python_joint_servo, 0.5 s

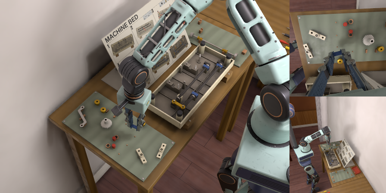R joints 39 55 65 117 -66 55 155, 457 82 85, 2 0 -100, 100 -3 2, 24. Torso joints 441. Base. Camera 160 663 1093, 25 -56 -79, -92 -40 -1
arm.servo_j([0.678, 0.967, 1.138, 2.040, -1.152, 0.963, 2.701])
arm.gripper.move(0.024)
torso.move(0.441)
base.move(0.000, 0.000, 0.000)

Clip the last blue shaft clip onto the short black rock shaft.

arm.servo_j([1.073, 0.815, 1.301, 2.282, -1.071, 0.930, 2.648])
arm.gripper.move(0.000)
